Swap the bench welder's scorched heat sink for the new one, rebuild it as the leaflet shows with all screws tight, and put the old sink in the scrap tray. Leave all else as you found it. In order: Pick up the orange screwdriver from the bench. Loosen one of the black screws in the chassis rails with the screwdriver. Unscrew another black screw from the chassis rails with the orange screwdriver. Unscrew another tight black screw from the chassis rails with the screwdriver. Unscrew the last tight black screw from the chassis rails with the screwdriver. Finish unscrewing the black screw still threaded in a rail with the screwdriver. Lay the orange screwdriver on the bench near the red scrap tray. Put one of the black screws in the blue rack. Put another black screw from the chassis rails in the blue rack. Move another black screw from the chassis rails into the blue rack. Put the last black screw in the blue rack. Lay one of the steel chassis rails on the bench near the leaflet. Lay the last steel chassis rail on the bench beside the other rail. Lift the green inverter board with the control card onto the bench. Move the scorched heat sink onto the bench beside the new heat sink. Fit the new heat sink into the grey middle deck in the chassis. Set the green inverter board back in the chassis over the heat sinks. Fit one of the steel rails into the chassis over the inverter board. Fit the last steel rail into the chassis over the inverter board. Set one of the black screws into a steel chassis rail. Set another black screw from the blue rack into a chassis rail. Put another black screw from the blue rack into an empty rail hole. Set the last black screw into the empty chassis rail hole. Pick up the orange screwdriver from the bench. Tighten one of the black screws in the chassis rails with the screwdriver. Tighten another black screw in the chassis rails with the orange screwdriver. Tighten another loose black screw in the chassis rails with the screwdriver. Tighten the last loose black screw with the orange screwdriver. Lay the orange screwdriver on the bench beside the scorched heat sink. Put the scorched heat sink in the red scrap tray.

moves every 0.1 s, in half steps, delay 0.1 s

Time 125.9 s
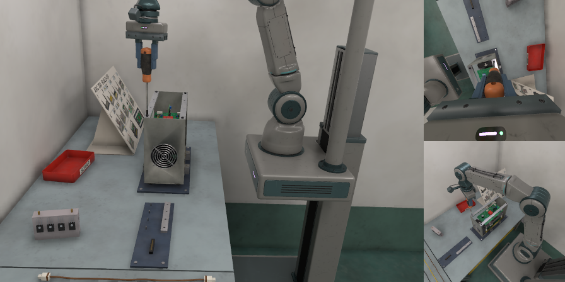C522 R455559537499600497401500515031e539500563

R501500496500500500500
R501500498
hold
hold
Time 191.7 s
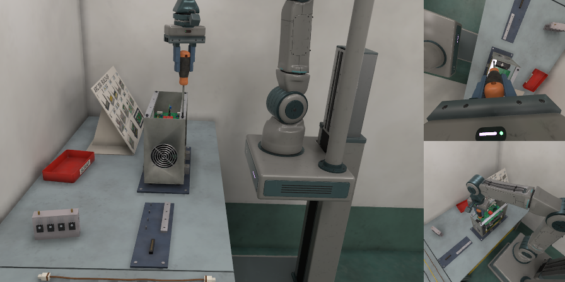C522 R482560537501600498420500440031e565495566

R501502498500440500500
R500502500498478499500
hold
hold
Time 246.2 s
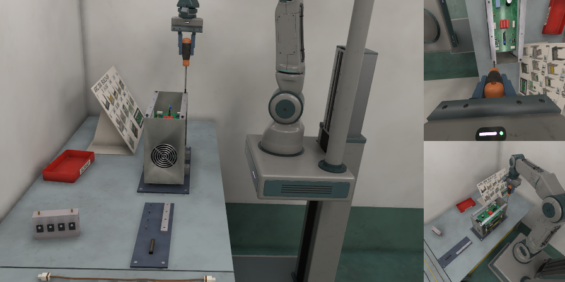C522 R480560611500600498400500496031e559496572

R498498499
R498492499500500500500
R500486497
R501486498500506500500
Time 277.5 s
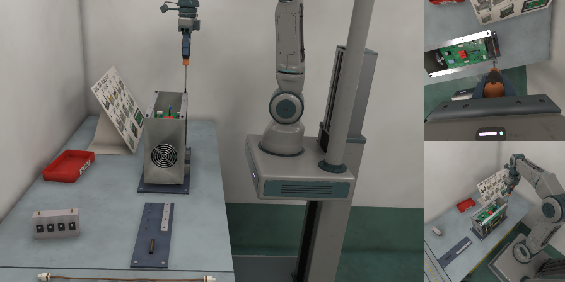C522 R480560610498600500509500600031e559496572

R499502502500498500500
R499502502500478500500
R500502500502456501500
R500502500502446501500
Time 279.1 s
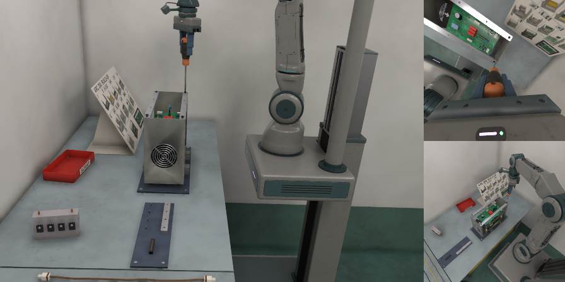C522 R480560611499600499432500573031e559496572

hold
hold
R500502500500478500500
R498504499500454500500
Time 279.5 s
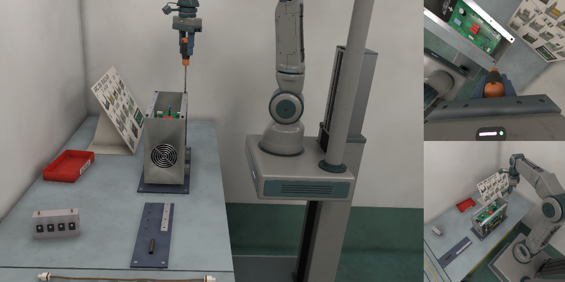C522 R480560611499600499429500570031e559496572

R498504499500444500500
R498504499500448500500
R498504499500468500500
hold
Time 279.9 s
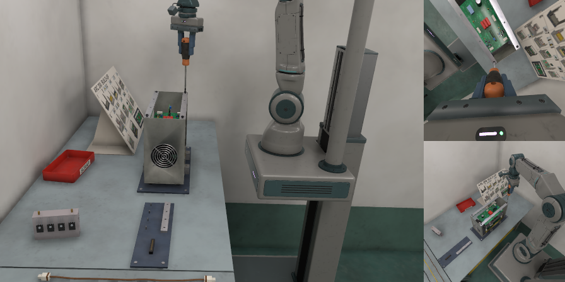C522 R480560611499600498407500537031e559496572

hold
R498502499499476502500
R498502499499454502500
R498502499500446500500
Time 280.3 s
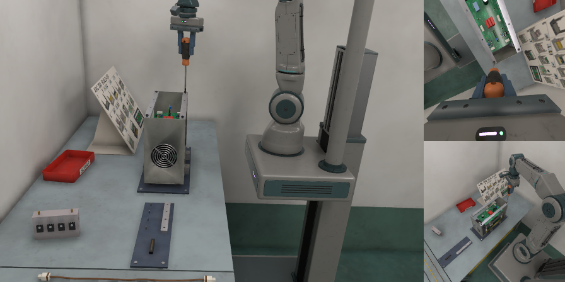C522 R480560611500600498402500520031e559496572

R498504499500450500500
R498504499499468502500
hold
hold
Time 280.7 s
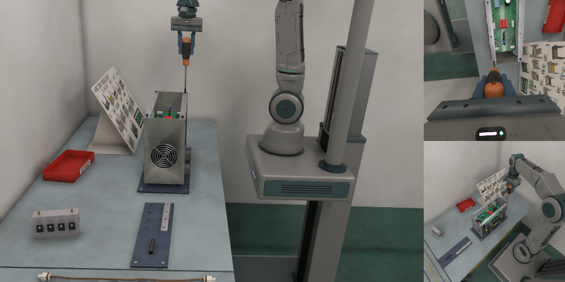C522 R480560611500600498400500496031e559496572

hold
R498502499500478500500
R498502499500456500500
R500504500500448500500
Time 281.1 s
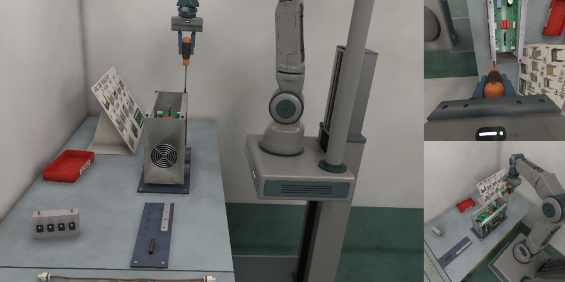C522 R480560610501600498402500479031e559496572

R500504500499452502500
R500504500499470502500
R498504499
R498504499500498500500
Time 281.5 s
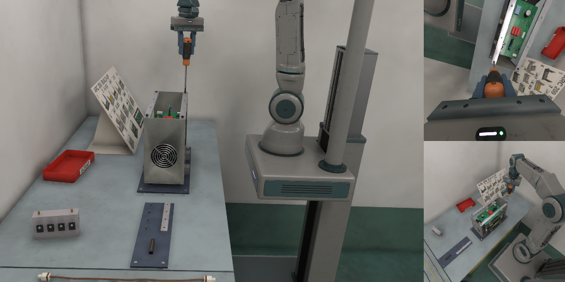C522 R480560611501600498410500457031e559496572

hold
R498504499500498500500
R498504499500480500500
R498504499500458500500
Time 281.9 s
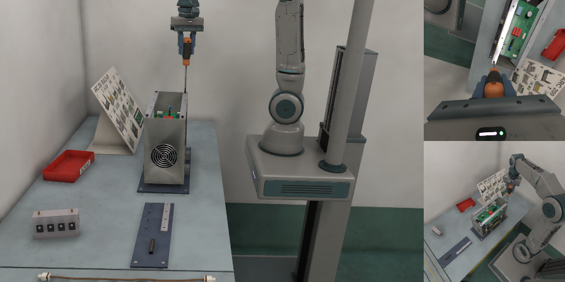C522 R480560610501600498411500454031e559496572

R498504499500448500500
R500502500500452500500
R500502500499470502500
hold
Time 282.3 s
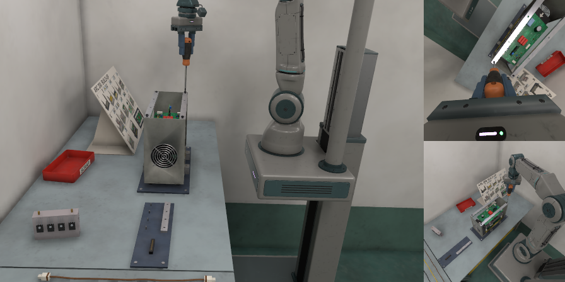C522 R480560610501600499433500425031e559496572

hold
hold
R498496499
R498490499
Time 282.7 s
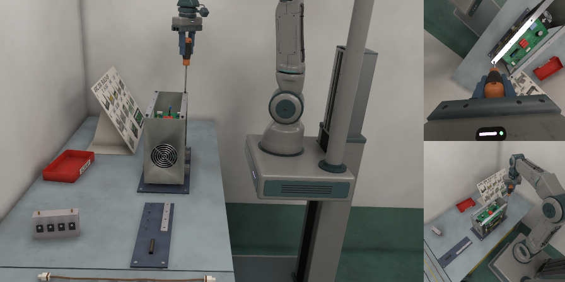C522 R480560610501600499434500425031e559496572

R498484499500500500500
R500484497
R501486498
R500488500500508500500
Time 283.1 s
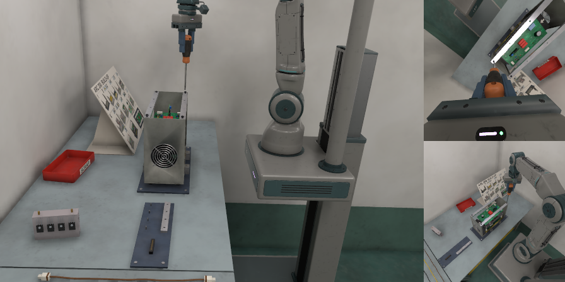C522 R479557610501600499434500425031e559496572

R500492500500544500500
R500496500498582499500
R500498500500600500500
R499498502500602500500
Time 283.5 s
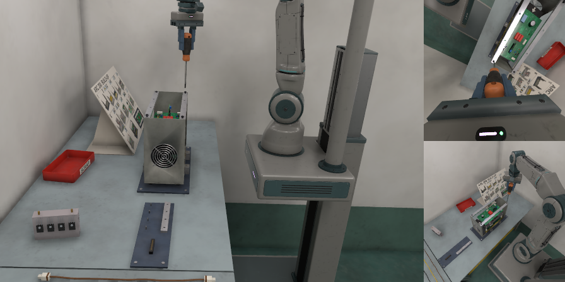C522 R480555610501600498409500458031e559496572

R500498500500602500500
R500498500500602500500
R500500500500602500500
R500500500500604500500
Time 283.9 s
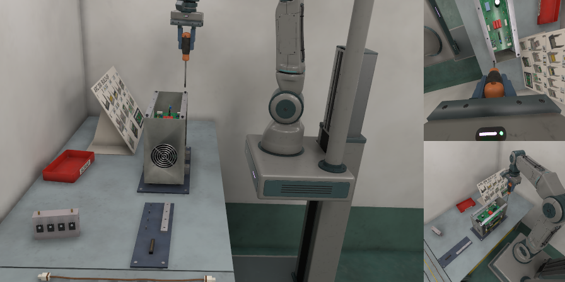C522 R480555610499600498406500533031e559496572

R500500500500604500500
R502500501500602500500
R502498501498602499500
R500498500498604499500
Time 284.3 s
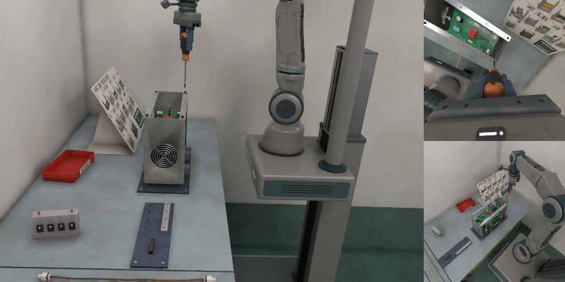C522 R480555610498600499456500590031e559496572

R500500500500604500500
R500500500500602500500
R500500500500602500500
R500500500500604500500
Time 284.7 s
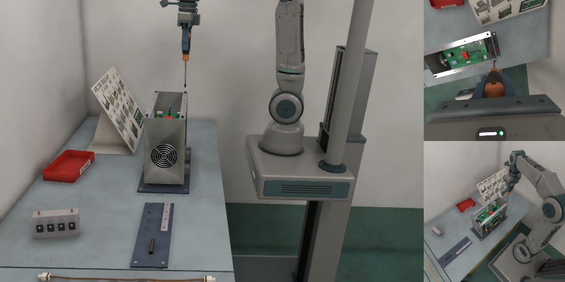C522 R480555610498600500532500595031e559496572

R500500500500604500500
R500500500500602500500
R500500500500602500500
R500500500500604500500
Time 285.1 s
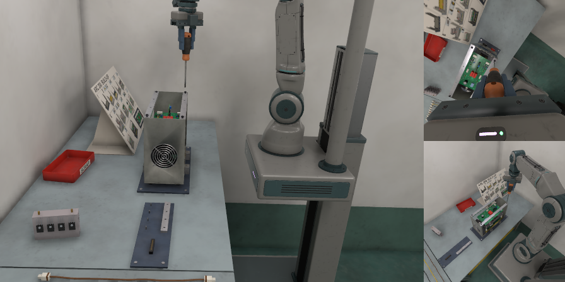C522 R480555609499600502589500545031e559496572

R500500500500604500500
R500500500500602500500
R500498500500602500500
R502498501500602500500
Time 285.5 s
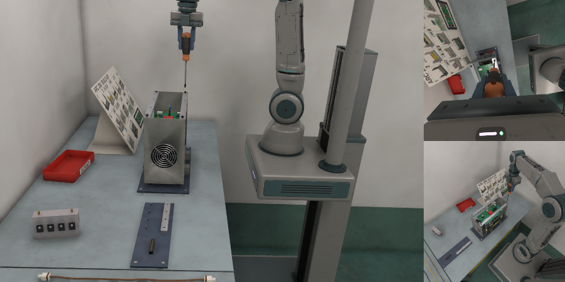C522 R479555610501600502595500469031e559496572

R500500500502604501500
R496500499500600500500
R478500499500576500500
R457502501500552500500
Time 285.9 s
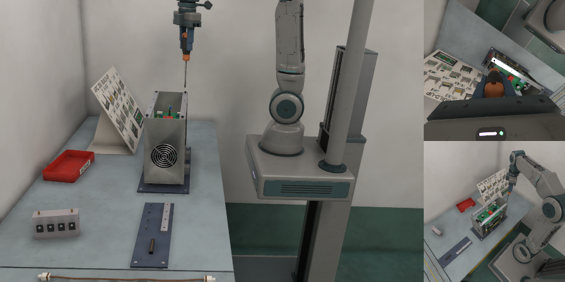C522 R477555610502600501545500411031e557496572

R438502500500540500500
R430500498500538500500
R425500497500538500500
R425502497502536501500
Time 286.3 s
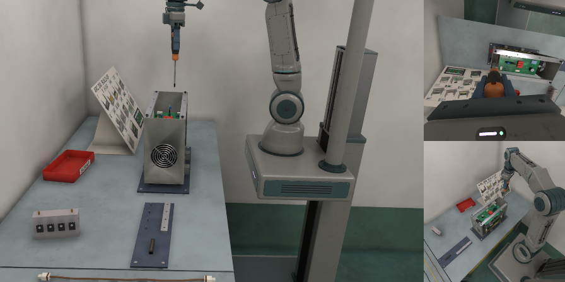C522 R463555610503600500516499401031e543499574

R434502496502536501500
R449500495500536500500
R474502498499522502500
R493508500
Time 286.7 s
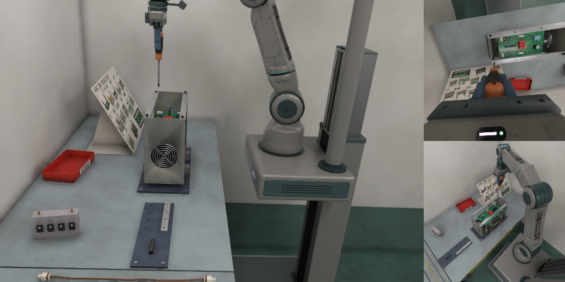C522 R452556609503600500493500400031e533502575

R502510501
R502510501
hold
hold
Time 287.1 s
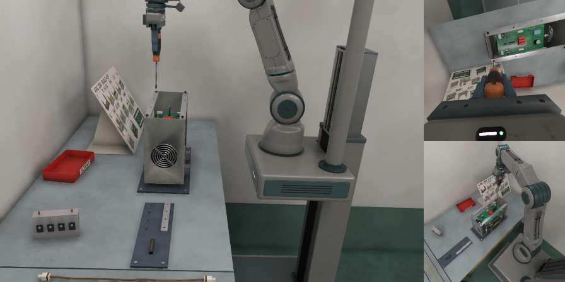C522 R452558609502600499493500400031e534502575

R500500500500502500500
R500500500
hold
hold
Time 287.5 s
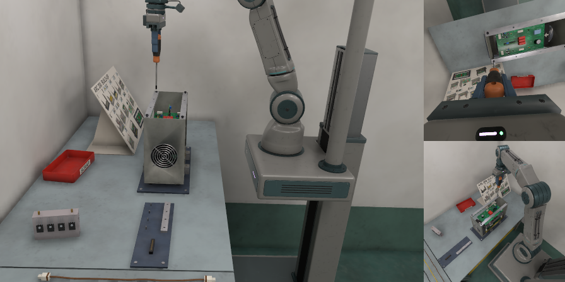C522 R452558609502600499492500400031e533502575

hold
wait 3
R500504500
R500510500
R498510499
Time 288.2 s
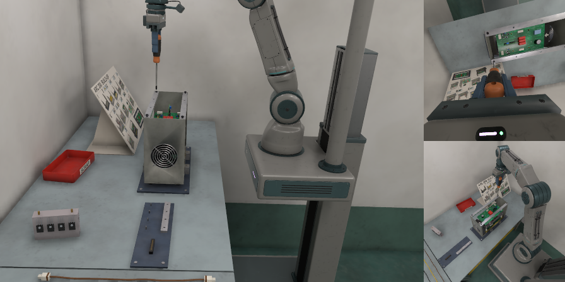C522 R452559609502600499492500400031e533502575

R498508499
R500508500
R500508503500496500500
R499508502501484498500
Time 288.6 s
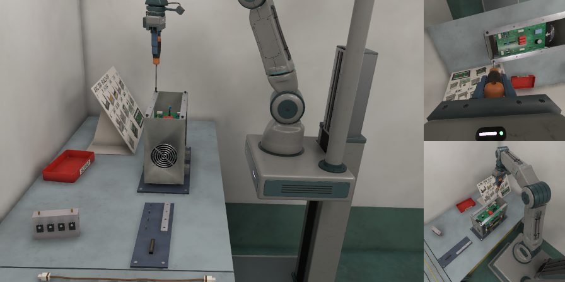C522 R452560609501600499493500400031e533502575

R499508502501470498500
R500508500501464498500
R502508501500458500500
R500504500500436500500
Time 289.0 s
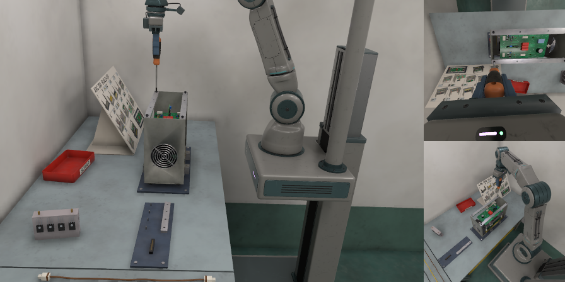C522 R452561609502600501519500402031e533502576

R501502498499412502500
R500502500500402500500
R500502500500400500500
R500502500498400499500
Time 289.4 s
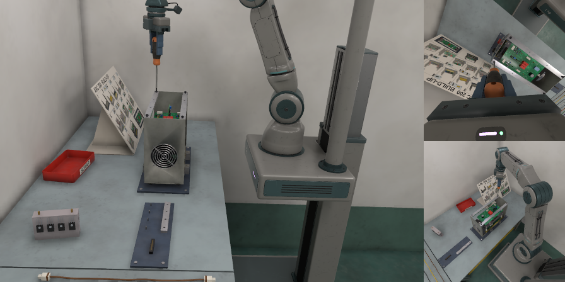C522 R452561609501600502577500437031e534502577

R500504500498400499500
R500504500500398500500
R500504500500398500500
R500504503498400499500
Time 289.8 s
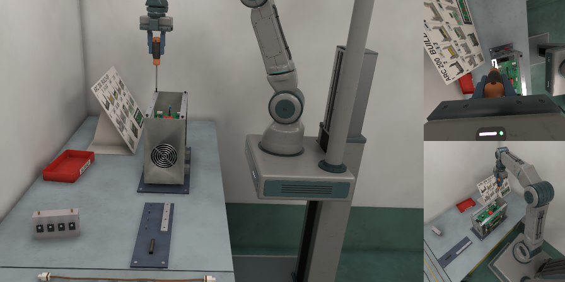C522 R452561609500600503599500517031e535502579

R499504504498400499500
R500504503500398500500
R499504502500398500500
R499504502500400500500
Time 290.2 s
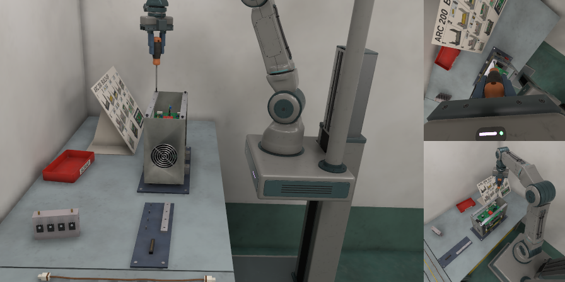C522 R453561609498600501567500574031e536502580

R499502502500400500500
R499504502500400500500e504500515
R497504500500400500500
R497504500500398500500
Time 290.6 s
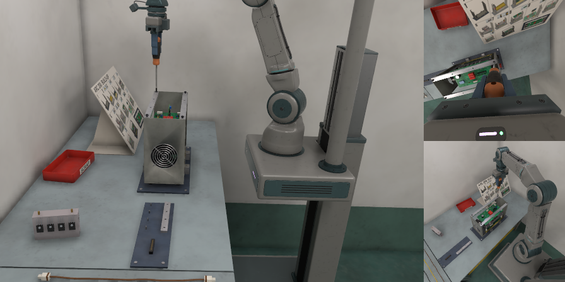C522 R453561609498600500498500600031e536502583

R497504500500398500500
R497504500502400501500
R497504500499400502500
R498504499499398502500
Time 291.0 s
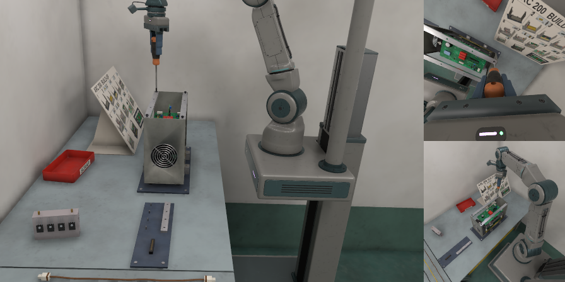C522 R453561610499600498430500571031e536502585

R498504499499398502500
R498504499500400500500
R500506500500406500500
R500506500499442502500
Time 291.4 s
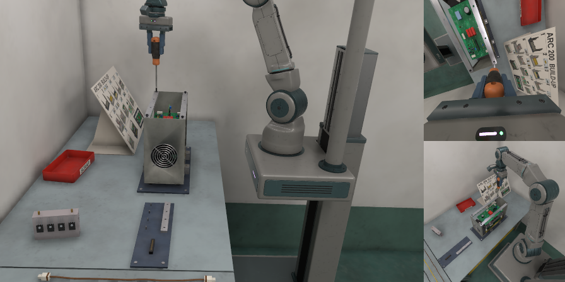C522 R452561610500600498400501505031e537502587

R500506500499480502500
R498506499500496500500
hold
R499504502
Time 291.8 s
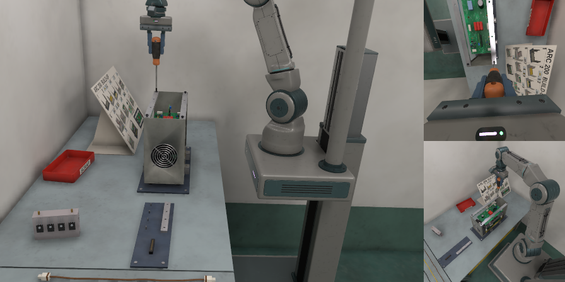C522 R452561610500600498400500495031e537502587

R499500502
R499494502
R500488500
R500486500500508503500
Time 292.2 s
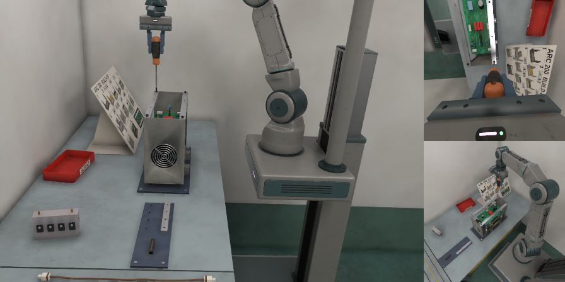C522 R452560610500600498400500495031e537502587

R500490500500542500500
R499496502500578500500
R499500502500594500500
R502500501500598500500
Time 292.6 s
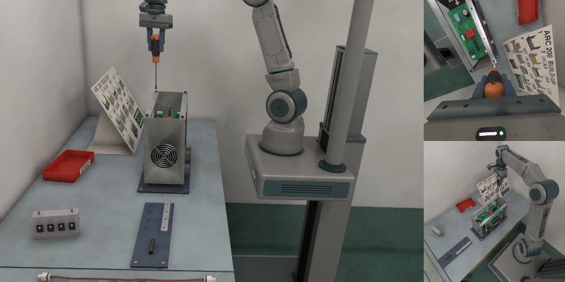C522 R452559610499600498410500543031e537502585

R500498500500598500500
R500498500500598500500
R502498501500598500500
R503500500500598500500
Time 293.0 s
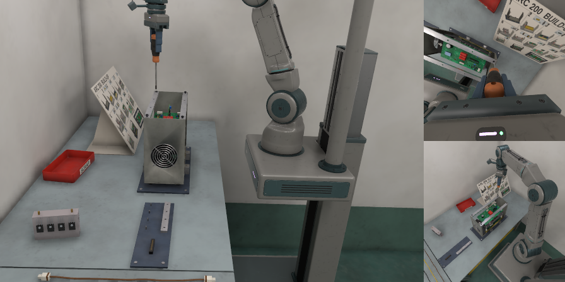C522 R453558610498600500462500593031e536502583

R501500498500598500500
R500498500500598500500
R500498500500598500500
R501500498500598500500
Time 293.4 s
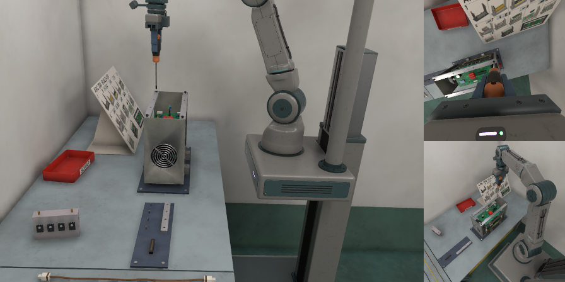C522 R453558609498600501543500590031e536502581

R501500498500598500500
R500500500500598500500e500500500
R500500500499598502500
R502500501499600502500
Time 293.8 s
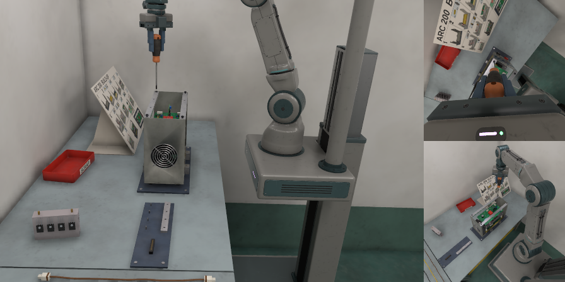C522 R452558609499600502589500546031e535502580

R501498498500600500500
R500498500500598500500
R500500500500598500500
R500500500500598500500
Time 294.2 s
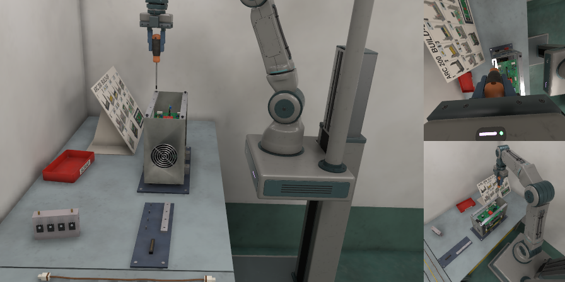C522 R452558609501600502596500473031e535502579

R500500497500598500500
R500500497500598500500
R500500500500598500500
R500500500500598500500
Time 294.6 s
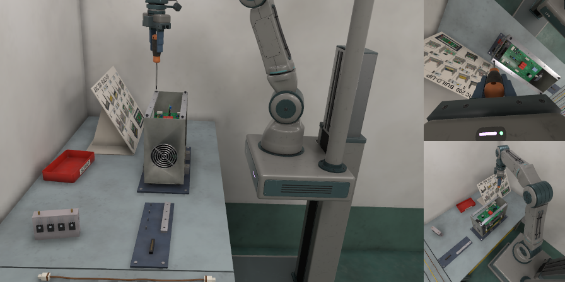C522 R452558609502600501552500415031e534502577

R498498499500598500500
R498498499500592500500
R500498500500558500500
hold
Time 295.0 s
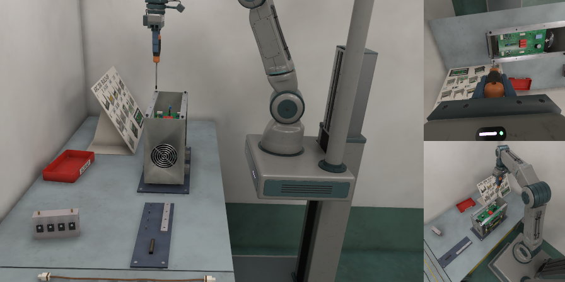C522 R452558609502600500494500400031e533502575

hold
R500500500500500500500
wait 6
R502504501
R502510501
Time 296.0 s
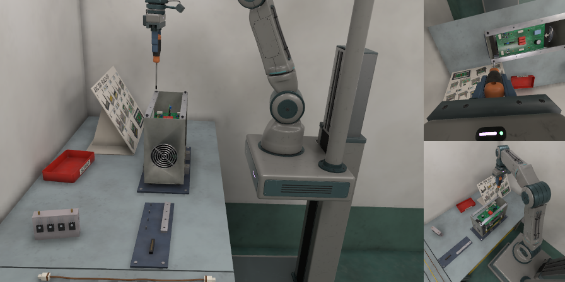C522 R452559609502600500493500400031e533502575

R500510503
R502506501
R502506501
R501506498500498500500
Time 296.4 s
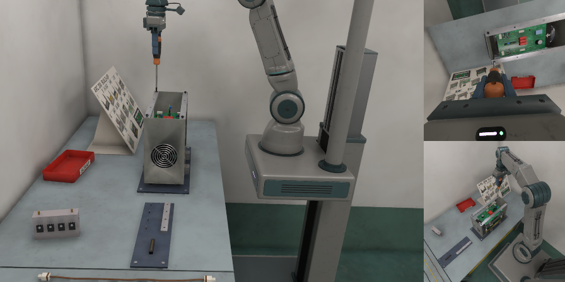C522 R452561610502600499492500400031e534502575

R501504498501486498500
R500504500501470498500
R500504500498464499500
R500504500498458499500
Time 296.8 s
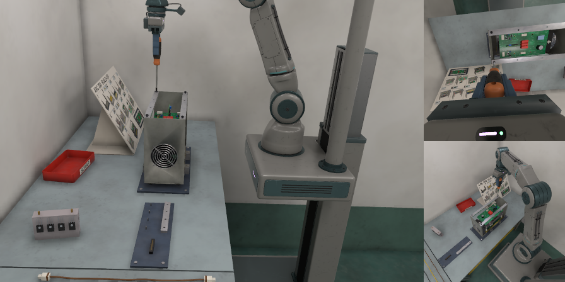C522 R452561609502600500510500401031e534502575

R498502499501436498500
R500502497501412498500
R500504500498402499500
R502504501498400499500
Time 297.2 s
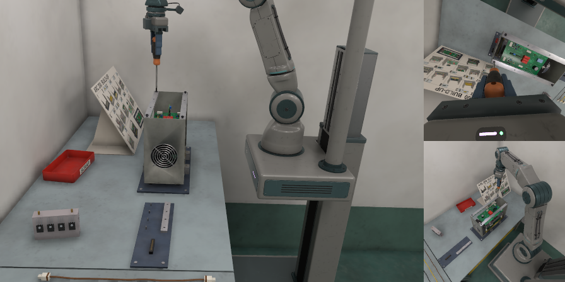C522 R452561609501600502571500429031e534502577

R500504500498398499500
R501504498500398500500
R502504501500398500500
R502504501498398499500
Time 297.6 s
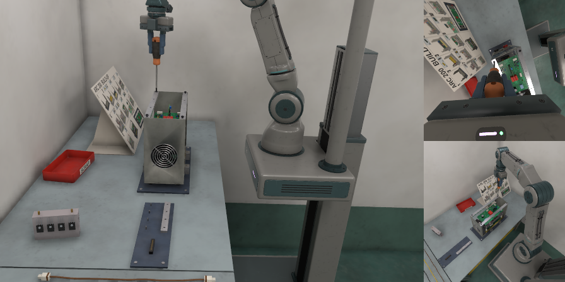C522 R452561609500600503599501489031e535502578

R499504502500400497500
R499504502501400498500
R499504502500398500500e504502515
R499504502500398500500
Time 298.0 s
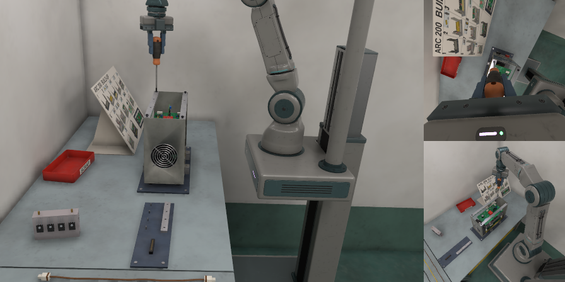C522 R453561609499600502580500560031e536502580

R497504500500398500500
R497504500500398500500
R497504500500400500500
R499504502500400500500
